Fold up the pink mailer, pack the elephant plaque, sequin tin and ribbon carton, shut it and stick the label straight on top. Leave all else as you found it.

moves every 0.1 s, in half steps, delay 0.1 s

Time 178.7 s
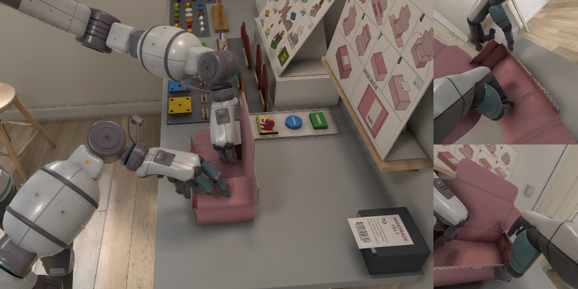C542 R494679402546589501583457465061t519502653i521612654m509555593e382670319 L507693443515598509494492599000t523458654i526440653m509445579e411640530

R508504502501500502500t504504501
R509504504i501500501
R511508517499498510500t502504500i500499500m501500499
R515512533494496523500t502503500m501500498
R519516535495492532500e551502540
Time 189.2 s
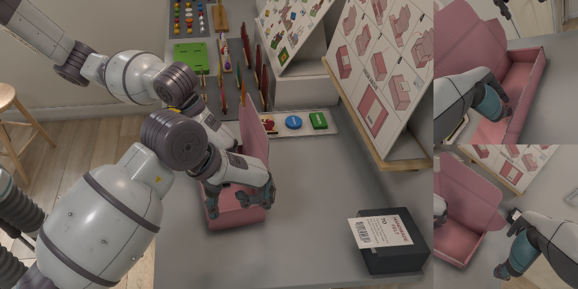C542 R515660374499600500598501520058t522505653i522612655m508554593e413648296 L500691431497600507407495536001t522457653i524427655m508445593e394661511

R515500524 L504518491506480506500t501485495i502515495m500501496
R502502529 L504520495504488507500t500499499i500499500m500501500
R497502531 L505520497504492507500t500495499i500502499m500500499
R495504532 L506524499504494507500t500501501i499495502m500500496
R495504532 L504530495502496508500i499495502m500500496
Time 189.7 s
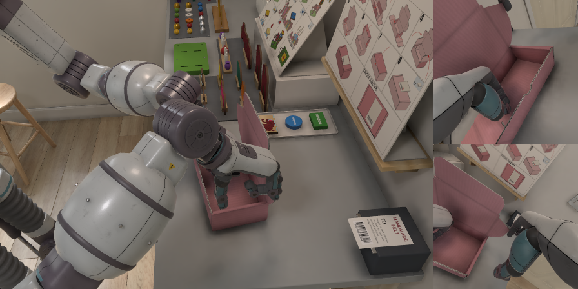C542 R517659380500600500598500519058t522505653i520612654m508554593e416649300 L501694430492599510404490524000t522452652i525436652m508446591e396662505

R497504524 L499530494m500500496
R499506514i503498501 Lt501496499i499494502
L494530497502500504500t501492498i499498501m500499497
Ri504497501 Lt502490497i500500501m501500496
Lt502488496i500502500
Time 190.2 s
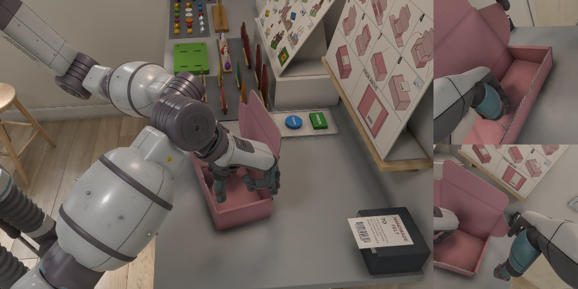C542 R517659383501600500598499518059t522504653i519613654m508554593e417650303 L502694430489599510403487522000t521453653i526438651m509445584e398662503

R504506507498494501500i505497501 Lt502489497m500500496
R514506509501482497500 Lt502491497i500500501
R523506508502472492500i502499500 Lt502492498i500499501m500499497
R514504501506472485500i498501500 Lt501493498i499498501
R496510497506478481500 Lt501495499i499496502
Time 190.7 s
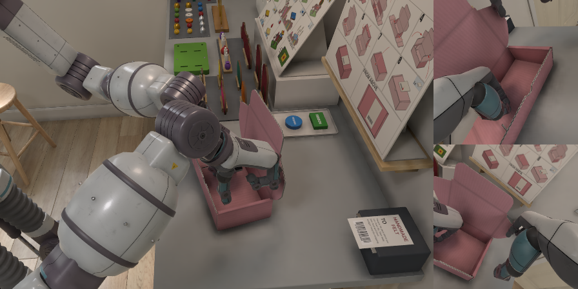C542 R519660385505600502595495531057t522504653i524610655m508554593e417650301 L502694430489599509403487522000t521453653i526438651m509445580e398663503

R475512500510484476500i498501500 Lt501496499i499495502
R462514505513488473500 Lm500500501
R462516514513486473500 Lt501497499i499494502
R469516523514484475500 Lm500500502
R483516532515482474500 Lt501496499i499496502
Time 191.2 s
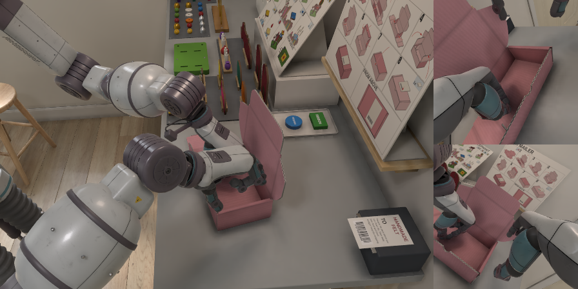C542 R511664389528595514584468544058t522504653i521611655m508554593e397653291 L502694430489599510403487522000t521453653i526437651m509444580e398663503

R494518535516480475500 Lt501493498i499499501
R506518533515478478500 Lt502489497i501503500m500500499
R517516527515478481500
R524514523514480483500 Lt502490497i500501500m500500498
R526512518513482486500 Lt501492498i499499501
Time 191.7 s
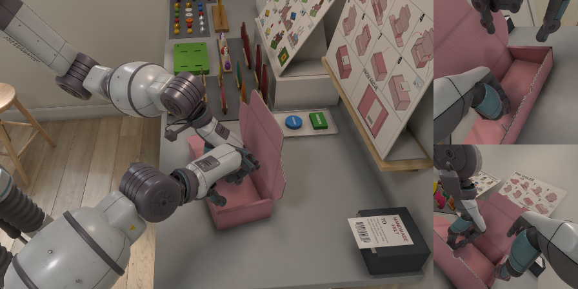C542 R513667398541585533566447553058t522504653i521611655m508554593e393651287 L502694430489599510403487522000t521453653i526438651m509444580e398663503

R525506512507488492500 Lt501495498i499497501
R523504508 Lt501496499i499495502
R517502507 Lt501498499i499494502m500500501
Lt501496499i499495502m500500503
R485498494499500503500 Lt501493498i499498501m500500502
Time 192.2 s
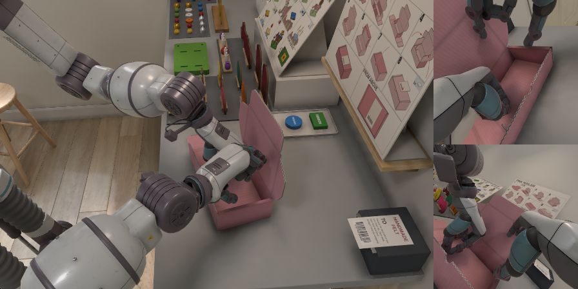C542 R517668400543582538561443555058t522504653i521611655m508554593e398648286 L502694430489599510403487522000t521453652i526438651m509444580e398663503

R463494486497500506500 Lt502490497i500502500m499500500
R447492481493500508500 Lt502487496i501504499m500500498
R446492479491500509500
R466496487 Lt502488496i500503499
R491500496 Lt502490497i500502500m500500499
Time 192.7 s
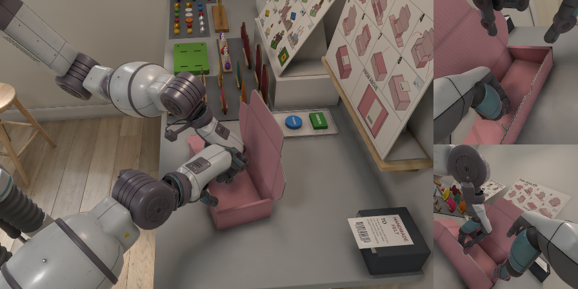C542 R506666396538586533564449557058t522504653i521611655m508554593e392646281 L502694430489599510403487522000t521453652i526438651m509445580e398663503

Li500501500
Lt502491497
Lt502492498i500499501
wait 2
R504500500 Lt502493498i500498501
Lt501494498
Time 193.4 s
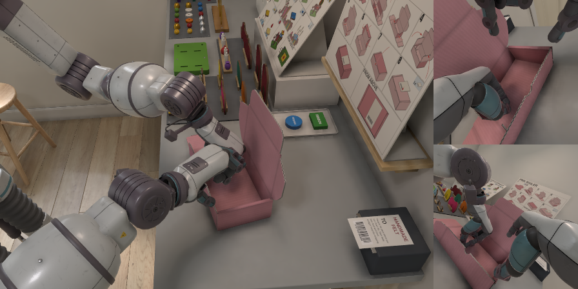C542 R505666396538586533564450558058t522504653i521611655m508554593e391646280 L502694430489599510403487522000t521453653i526438651m509444579e398663503

R504502500 Lt501495499i499497502
hold
Lt502493498i500498501
R508498485494506510500 L492530498500502504500t501495499i499496502
R518490458484520525500 L493530499499502510500t501497499i499495502m500500501
R527482440477530533500 L495530498498502513500t501498499i499494502m500500502
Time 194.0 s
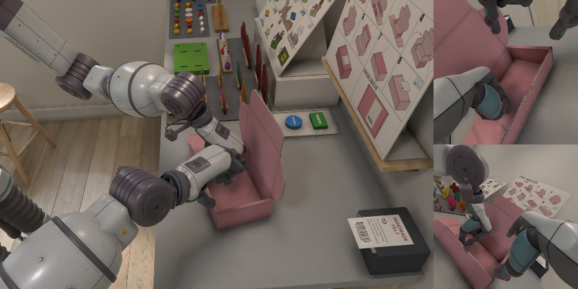C542 R507665392533591526572458556058t522504653i521611655m508554593e394645281 L502694430487599509404486523000t521454653i526438651m509445579e399662503

R533480435474532537500 L494530497499502512500t501502500i498490504m500501510
R540480435475530538500 L492528498500500509500i498487505
R539484450481522533500 Li498485505m500500508
R522494474 Li497483505m499500506
Li497481506
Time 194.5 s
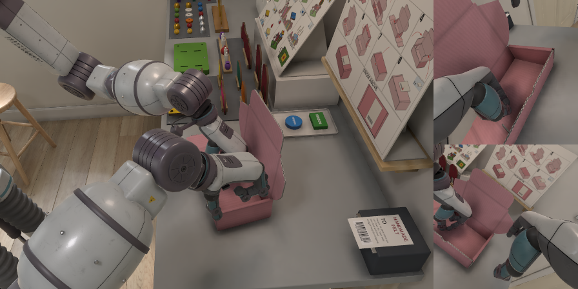C542 R514661378510599506590488543058t522504653i521611655m508554593e407642284 L503694430483598508404482522000t521456653i526438651m509445590e400662502

Li496479506m500500502
Li496477506
Li496476506
L504504500500500500500i496475506
Li496473506
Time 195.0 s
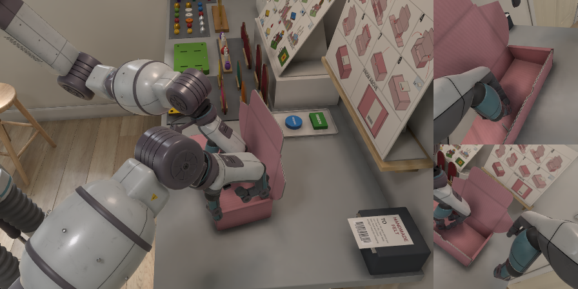C542 R513661377510599505590489543058t522504653i521611655m508554593e409642284 L502693430483598507404482522000t521456653i525433654m509446593e400662502

Li496475504
hold
hold
R512502489496506509500 L494530501502502504500i498485501
R525500480492510515500 L488542499502504508500i498486501
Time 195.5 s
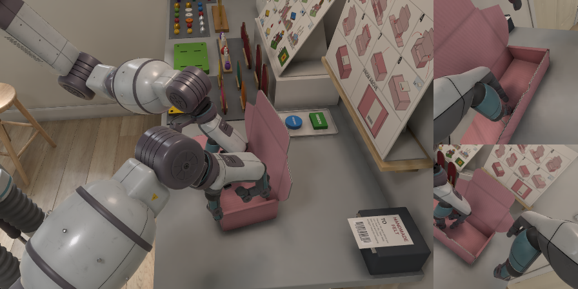C542 R513660377509599505590490542058t522504653i521611655m508554593e409641284 L503692430484598507404483522001t521456653i523424657m509446593e400662502

R551500486494510515500 L488546499i498488500
R570504499495506512500 Li499490501
R572502516 Li499491501
R559500529499502503500 Li499492502
R532500542 Li499493502
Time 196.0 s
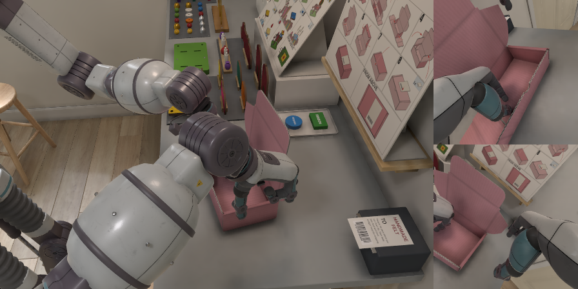C542 R528660378499600500593501537058t522504653i521611655m508554593e424640294 L503692430485599507404484523001t522456653i523423655m509446593e400662502

R505498547 Li499493502
R482502539502498495500 Li499494502
R468504522502498492500 Li499495502
R461506503505500488500 Li499496502
R456508494507498483500
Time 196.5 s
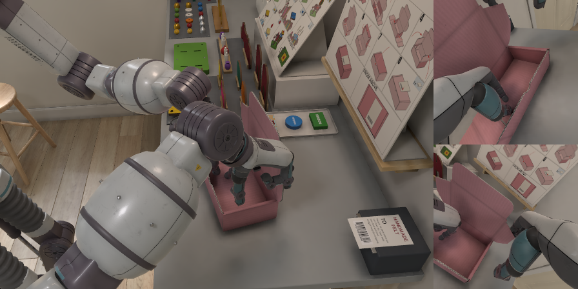C542 R524660386503600501593497537058t522504653i521612655m508554593e424642298 L503692430485599506404484523000t522456653i524424655m509446593e400662502

R454512495509494479500 Li500497502
R454514502512492475500
R457516512513488473500i501498500 Li500497501
R463516524513484473500i502496500 Li500497500
R473516535514480472500
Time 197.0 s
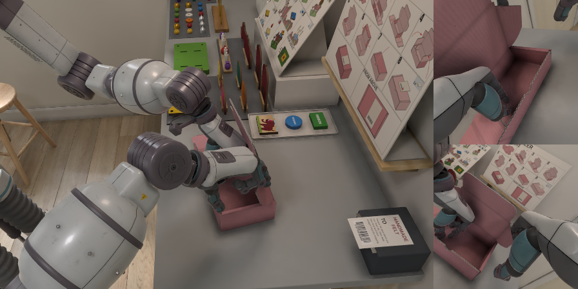C542 R513663386524596512587473541059t522504653i519614654m508554593e404647288 L503692429485599507404484523000t522456653i524428656m509446593e400662502

R485518544516476471500
R501520547515472474500i504499500
R516518539513472477500 Li499491503
R524516528513476482500i502502500 Li499490503
R528514519511480487500
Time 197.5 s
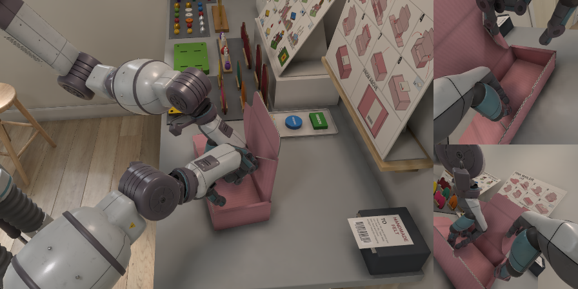C542 R513667398542585533566447553057t522504653i523609654m508554593e396647284 L503693430484598507404483523000t522456653i525432654m509446593e400662502

R527508513508488493500i500503501 Li498489503
R524504510i499503500 Li498488503
R515504508502498499500i499503500 Li498487503
R506502503500500500500i499503500
R487500493497500504500i499504500 Li498486503
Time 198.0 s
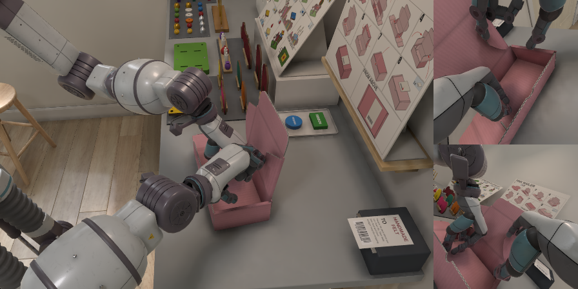C542 R517668400543582538561443555057t522504653i522610655m508554593e400645283 L503693430484598507404482523000t522456653i525431654m509446593e400662502

R466496487495500507500
R449494482493500508500 L488538499i498485503
R445494482491500509500i499501499 Li498484504
R465498489495500507500
Ri500498500 Li498484504
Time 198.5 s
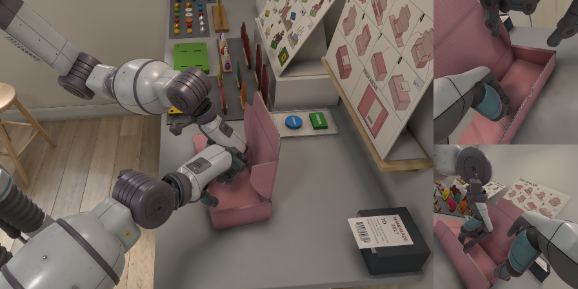C542 R505666396538586533564450558059t522504653i521613654m508554593e395642278 L502693430483598507404482523000t522456653i524431654m509446593e400662502

R504504500
Li498484503
Li498483503
Li498482503
hold
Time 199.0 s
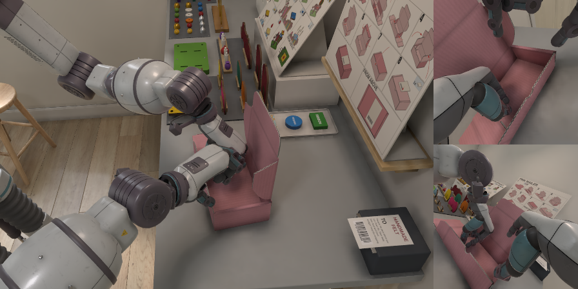C542 R505666396537587533565450558058t522504653i521612655m508554593e394642277 L502693430483598507404482523000t522456653i524430654m509446593e400662502

R500504500497500504500 L492532498502498504500i498482503
R493504499490502510500 L497518495500492496500i498482504
R488502499486502517500 L503502494500490491500i498481504
R488502502483500518500 L505484493498488488500
R495510512480494522500t500503500i500497500 L503462496497486486500t500504500i498484501
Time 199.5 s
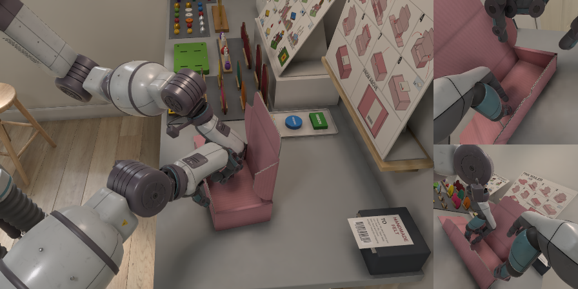C542 R502666396529593525570462561058t522504653i521612655m508554593e399641277 L503691429490599505402489516006t522456653i523414658m509446593e397664501

R504518525474486528500t500505500i500495500 L493438499495484487500t500507500i500501498
R514524534472482529500t500505500i500495500 L475432509496482488500t500502500i501513497
R519532535476480527500t500505500i500495500 L454446520496482493500t500503500i501511497
R520536532479480520500t500505500i500495500 L435466531498480496500t500503500i501505498
R520532528485482515500t500504500i500495500 L418484537499480498500t500507500i500496499e435510526
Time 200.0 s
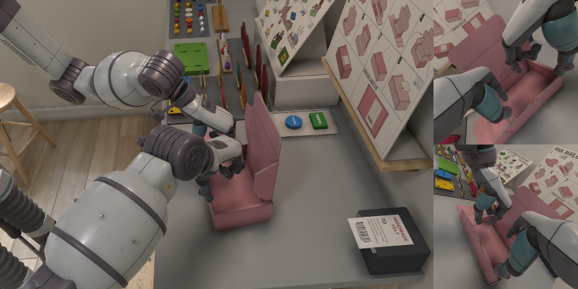C542 R505672403505600506564492577047t522511653i521604655m508554593e422636287 L495675432500600500400500499007t521461653i523422655m509446593e389666502

R517538523491484509500t500504500i500495500 L408498540500480500500t500504500i500497500e426508531
R514550517494486506500t499500500i500499500 L408506545501480502500t500505500i499495500e419506530
R510564515496488502500t500508500i501492500m500500498 L413512545502482504500
R508570507500492500500t500501500i500499500m501500500 L421518543502486504500t500506500i499494500
R502572504500494500500t500502500i500498500m500500501 L434526533501490502500t500503500i499497500
